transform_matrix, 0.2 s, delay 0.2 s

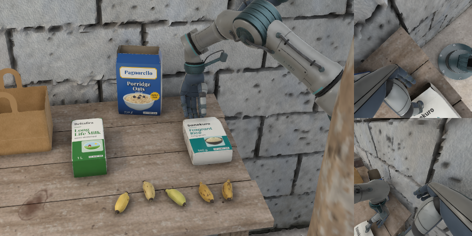R 510 -19 1078, 7 52 -85, 95 -29 -10, 93, tips 15 -10 122, 21 103 119, 4 105 123, -13 105 119, -28 101 98. L 522 159 843, -59 49 -65, -50 41 76, 45, tips 15 -18 122, 21 -78 124, 4 -78 123, -13 -78 119, -27 -79 107. Camera -169 1142 1646, 52 -64 -56, -77 -64 2
right matrix: 0.299 0.952 0.068 0.510 0.803 -0.290 0.521 -0.019 0.516 -0.101 -0.851 1.078; gripper: 0.093; thumb: 0.015 -0.010 0.122; index: 0.021 0.103 0.119; middle: 0.004 0.105 0.123; ring: -0.013 0.105 0.119; little: -0.028 0.101 0.098
left matrix: -0.637 -0.500 -0.587 0.522 -0.771 0.409 0.488 0.159 -0.004 0.764 -0.646 0.843; gripper: 0.045; thumb: 0.015 -0.018 0.122; index: 0.021 -0.078 0.124; middle: 0.004 -0.078 0.123; ring: -0.013 -0.078 0.119; little: -0.027 -0.079 0.107

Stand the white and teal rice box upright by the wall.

right matrix: 0.299 0.952 0.068 0.510 0.803 -0.290 0.521 -0.019 0.516 -0.102 -0.851 1.078
left matrix: -0.637 -0.422 -0.645 0.498 -0.771 0.350 0.532 0.177 0.001 0.836 -0.548 0.838; gripper: 0.046; thumb: 0.015 -0.017 0.122; ring: -0.012 -0.079 0.119
